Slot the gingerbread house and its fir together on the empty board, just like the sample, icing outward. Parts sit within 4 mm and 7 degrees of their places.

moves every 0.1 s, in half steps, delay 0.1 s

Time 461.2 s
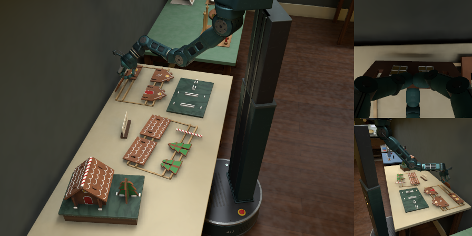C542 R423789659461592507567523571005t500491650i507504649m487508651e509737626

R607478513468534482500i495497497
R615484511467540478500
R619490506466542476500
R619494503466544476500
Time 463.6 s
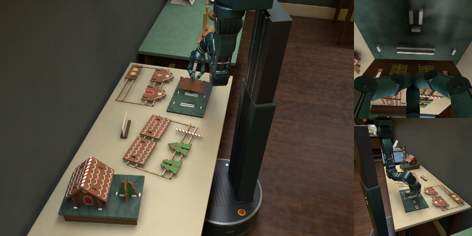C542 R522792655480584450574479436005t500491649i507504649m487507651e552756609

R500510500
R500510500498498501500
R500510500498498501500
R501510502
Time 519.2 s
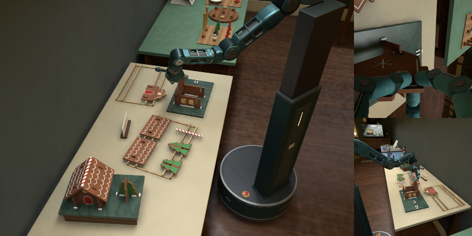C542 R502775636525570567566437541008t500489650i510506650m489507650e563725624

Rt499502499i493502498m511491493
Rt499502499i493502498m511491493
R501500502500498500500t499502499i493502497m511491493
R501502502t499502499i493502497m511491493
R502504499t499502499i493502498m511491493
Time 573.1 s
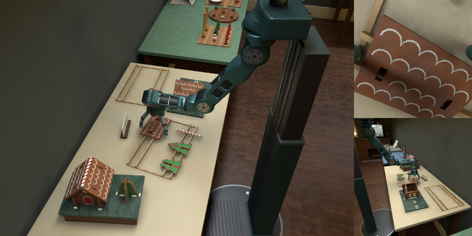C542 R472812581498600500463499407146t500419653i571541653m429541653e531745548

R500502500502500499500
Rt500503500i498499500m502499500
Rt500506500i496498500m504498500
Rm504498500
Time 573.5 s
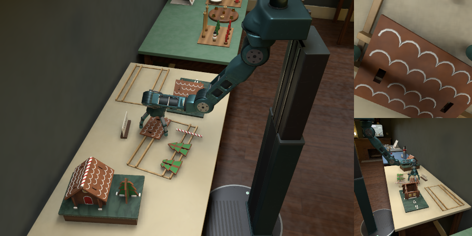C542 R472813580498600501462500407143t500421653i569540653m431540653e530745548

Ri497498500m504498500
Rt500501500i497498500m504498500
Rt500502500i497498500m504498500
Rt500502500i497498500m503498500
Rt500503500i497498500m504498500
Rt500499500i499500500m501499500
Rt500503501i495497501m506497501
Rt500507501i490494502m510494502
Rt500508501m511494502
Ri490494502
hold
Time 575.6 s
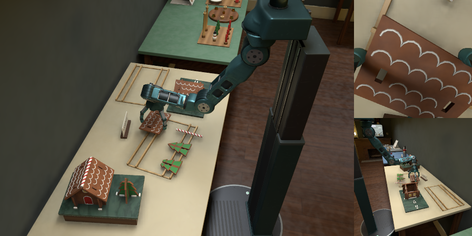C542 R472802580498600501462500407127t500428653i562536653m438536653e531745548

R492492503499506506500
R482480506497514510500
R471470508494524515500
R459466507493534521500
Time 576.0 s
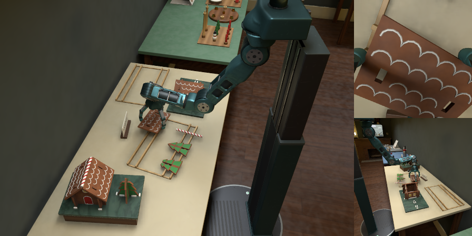C542 R470801581495600501458498409127t500428653i562536653m438536653e530745549

R447464504491544525500
R439466497488550527500
R439472487487554528500
R443482479485556527500
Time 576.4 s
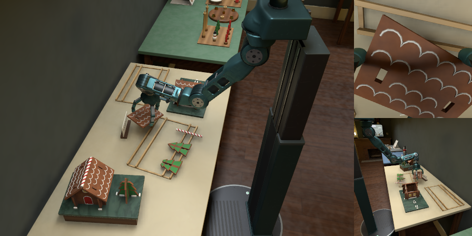C542 R459793581477597498434483427127t500428653i562536653m439536653e524740552

R448490472484556525500
R451496470483558521500
R458502467482560516500
R464502464483560514500
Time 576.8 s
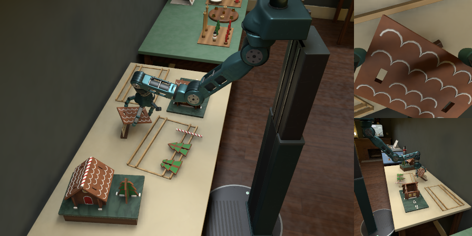C542 R447791576460591501415463462127t500428653i562536653m439535653e519736552

R473504465483560511500
R480502468483562508500
R487500467482562504500
R491496469483560501500
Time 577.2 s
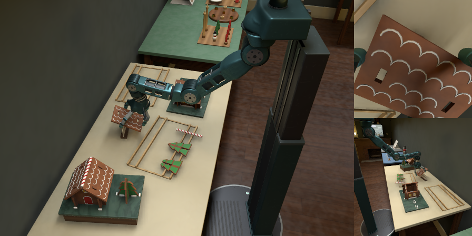C542 R440792569455589510412454508127t500428653i562536653m439535653e515733550

R493492472482560499500
R496492472482560496500
R498486471481562495500
R499478470481562495500
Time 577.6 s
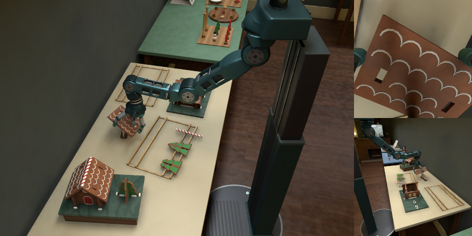C542 R439791562462591518425459552127t500428653i562536653m439535653e513731549

R499472470479560496500
R497468467478558495500
R493460465475558494500
R489452463473558495500
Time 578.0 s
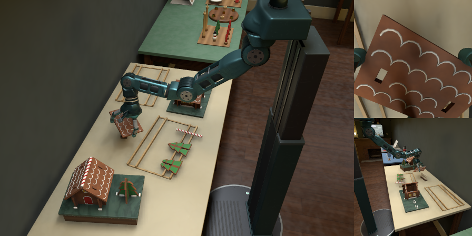C542 R439785556474595518455472585127t500428653i562536653m439535653e511729549

R485444461470556498500
R481438459469554499500
R479438463472548499500
R480446468476538501500
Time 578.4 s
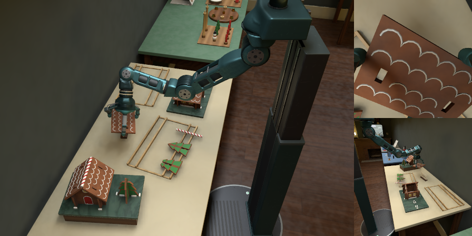C542 R436774547482598506494493600127t500428653i562536653m439535653e509727549

R483458475481528502500
R489470483488518501500
R494484492494508502500
R498496497
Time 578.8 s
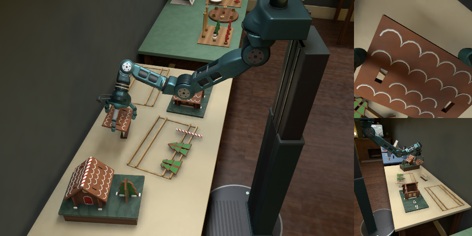C542 R432764541482598496516507598127t500428653i562536653m439535653e508726549

hold
R500500500500500500500
hold
B494500496
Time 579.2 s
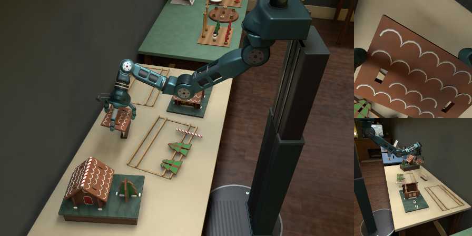C542 R432764540481598495517508598127t500428653i562536653m439535653e508726549

B485500491
R506498501 B473500483
B463501477
R512492503 B454501471
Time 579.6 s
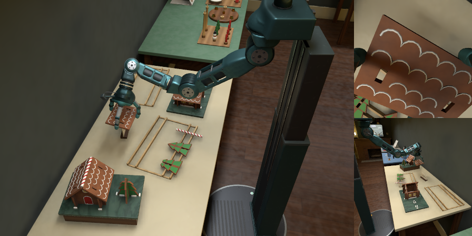C542 R436765544482598496520508598127t500428653i562536653m439535653e514726551

B446502467
B440502464
B435502461
R502498499 B433502460
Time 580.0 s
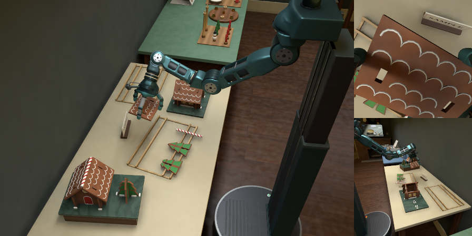C542 R465764561481598498530508595127t500428653i562536653m439535653e539726558

B432503458
B434503459
B437502462
B441502466
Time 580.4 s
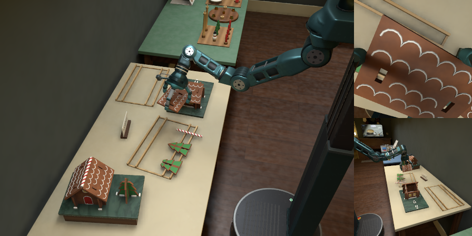C542 R499763575480598500542508590127t500428653i562536653m439535653e571726563

B447502468
R496502498 B456502473
B466501480
B476501487
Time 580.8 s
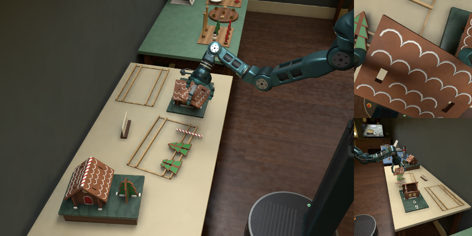C542 R524763582480598502550508586127t500428653i562536653m439535653e596726564

R492504499 B486501493
B498500495
B510500489
B523500474
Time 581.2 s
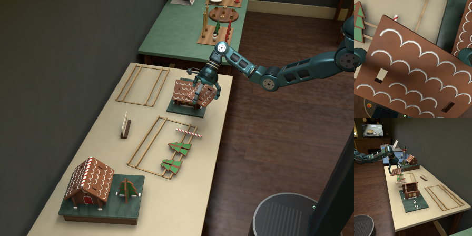C542 R529763583480598503552508585127t500428653i562536653m439535653e604726564

R495504507 B535499458
B546498445
R497504510 B554497437
B560496431
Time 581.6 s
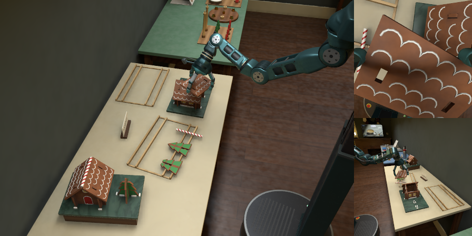C542 R523763608481598505562508578127t500428653i562536653m439535653e596726577

B564496427
B565496427
R501498502500502500500 B563496428
B559496432
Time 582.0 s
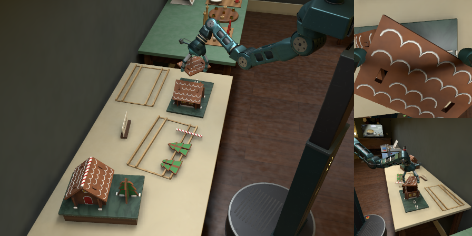C542 R520764647483598508575508565127t500428653i562536653m439535653e585726605

R504498499500500500500 B552496440
B544497451
B533498465
R502494493 B521499479
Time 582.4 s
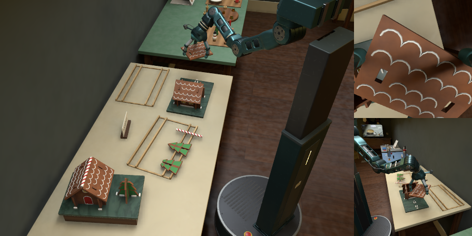C542 R526764688485598511587508548127t500428653i562536653m439535653e582726631

R501494492
R500494490
hold
hold
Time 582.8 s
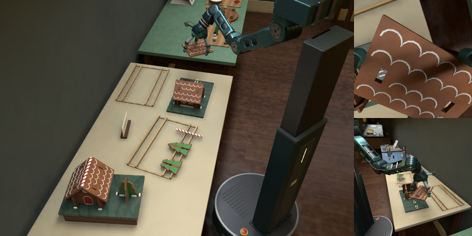C542 R526764692485598512588508547127t500428653i562536653m439535653e581726637

hold
hold
hold
hold
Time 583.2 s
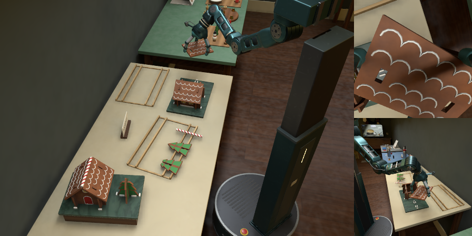C542 R526764692485598512588508546127t500428653i562536653m439535653e581726637

hold
R499502488493504498500
R495510478483510498500
R490516465472518497500
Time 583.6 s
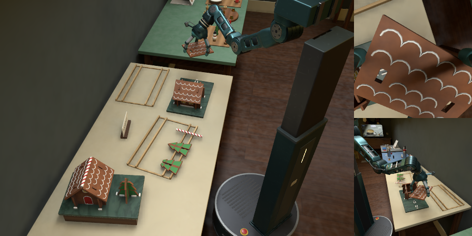C542 R526764690486599509589509544127t500428653i562536653m439535653e580726637

R488522453462524494500
R487526442454530493500
R485528436451532493500
R485530433450532491500
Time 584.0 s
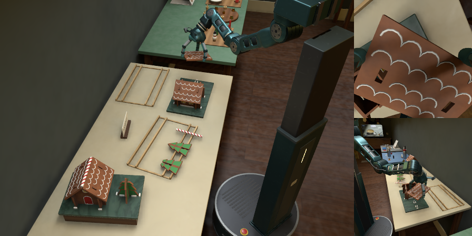C542 R524769678490598482596514523127t500428653i562536653m439535653e579726636

R487530432450532491500
R487534432450534491500
R487538432450532491500
R487540432455530492500
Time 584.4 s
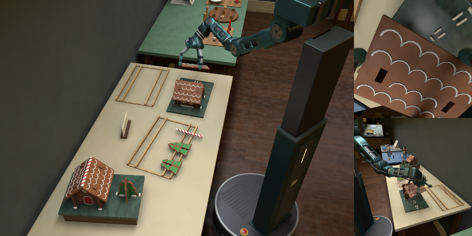C542 R521776663488585449599511493127t500428653i562536653m439535653e579728634

R488542436461526493500
R489536450472518494500
R492526468482512496500
R498514484
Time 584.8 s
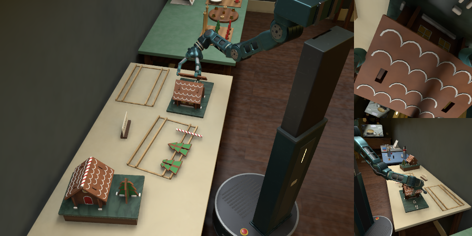C542 R518784650482571432597501475127t500428653i562536653m439535653e580732630

hold
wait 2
R500500500
R499502498499500498500
R498504497
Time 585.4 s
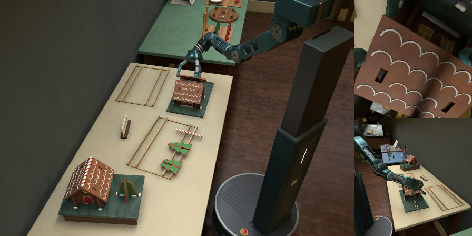C542 R518785649481569431597501474127t500428653i562536653m439535653e580733629

R498506497
R499510496
R499510496
R499508496
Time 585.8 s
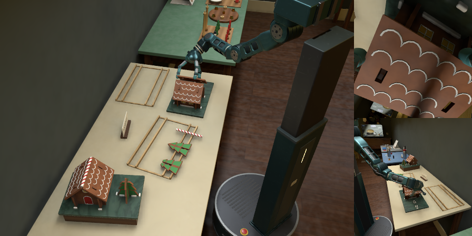C542 R517786648481569430596500474127t500428653i562536653m439535653e580733629

R499504496
R499504496
R499504496
R499506496
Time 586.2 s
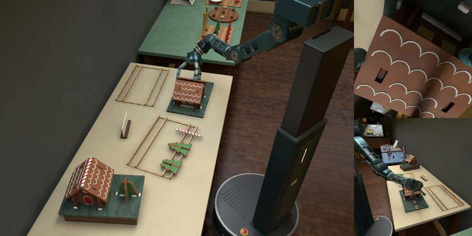C542 R517788647481569430597500474127t500428653i562536653m439535653e580733629

R498506494497500500500
R498504494
R499502496498500501500
R500502497
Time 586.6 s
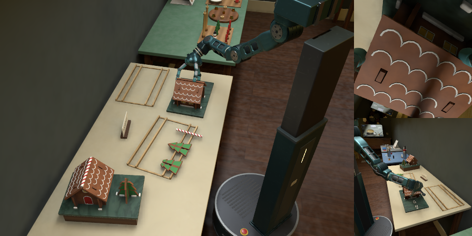C542 R517789646481568429597499474127t500428653i562536653m439535653e579733628

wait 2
R500500500t500504501i493496501m508496501
Rt500501500i498499500m502499500
Rt500499500i501500500m499500500
Rt500499500i501501500m499501500
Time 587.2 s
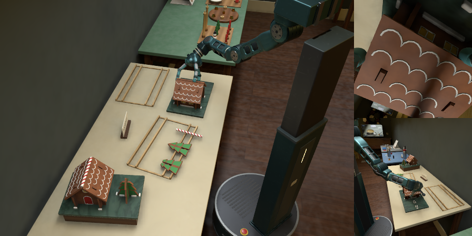C542 R517790646481568429597500474128t500427653i563537653m438536653e579733628

Rt500498500i501501500m498501500
Rt500497500i502501500m498501500
Rt500497500m497502500
hold
hold
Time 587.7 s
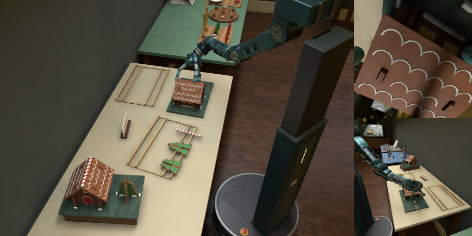C542 R517790646481568429597500474136t500423653i566538653m434538653e579733628

Rm499501500
hold
Ri501500500
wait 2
R501496502
R503492508
R505484516
R503476523501500502500t500503500i498499500m502499500
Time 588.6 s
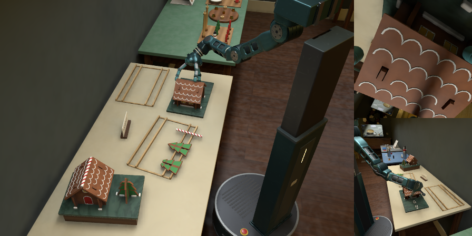C542 R517789646481568429597500474138t500423653i567539653m433539653e580733629

R497470525505496503500t500508500i493496500m507496500
R492466522508494507500t500511500i490494500m510494500
R479464512513492510500t500509500i490494500m510494500
R466466502516488513500t500506500i490494500m510494500
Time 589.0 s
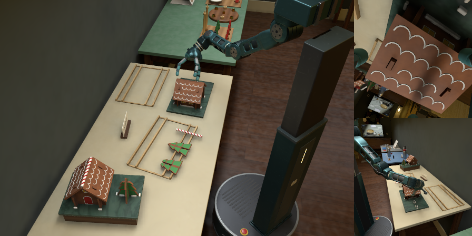C542 R517783651481570431597503476123t500431653i561535653m440535653e579730632

R453466489516486513500t500504500i490494500m510494500
R445468482514488514500t500505500i490494500m510494500
R443470476513490513500t500507500i490494500m510494500
R445470472511490511500t500508500i490494500m510494500
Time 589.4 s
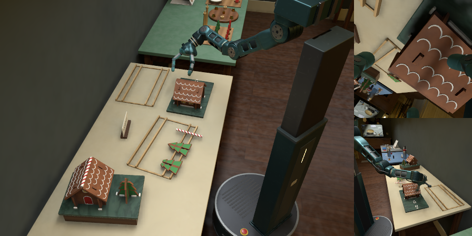C542 R507776650479575437598515486099t500438653i548528653m452528653e575729630

R446470467509490511500t500509500i490494500m510494500
R447472462507490512500t500508500i490494500m510494500
R452474459507492512500t500509500i490494500m510494500
R457476455507492509500t500511500i489494500m511494500
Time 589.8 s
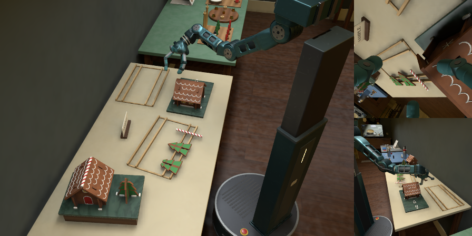C542 R496770643477578441597524495073t500449653i536521653m464521653e569728626

R462480449505492509500t500512500i489494500m511494500
R465484443505492509500t500513500i490494500m510494500
R473492440505494509500t500513500i495497500m505497500
R483498437503494508500t500513500i496498500m503498500
